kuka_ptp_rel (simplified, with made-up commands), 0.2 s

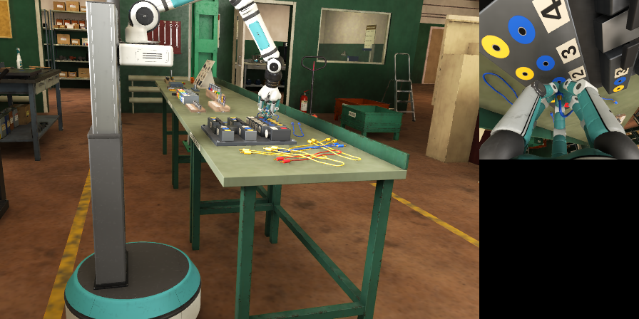R joints 0 57 91 33 36 -127, 624 85 958, 0 32 -95, -17 93 31, 9, tips 0 -12 148, 11 -3 145, 6 12 149, -7 11 149, -12 -4 148. Torso joints 893. Base. Camera -3 -1737 1259, 26 93 -26, 97 -26 4

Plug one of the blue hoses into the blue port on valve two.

GRIP(0.0)
SET_thumb({thumb_x 0.0, thumb_y 4.3, thumb_z -1.9})
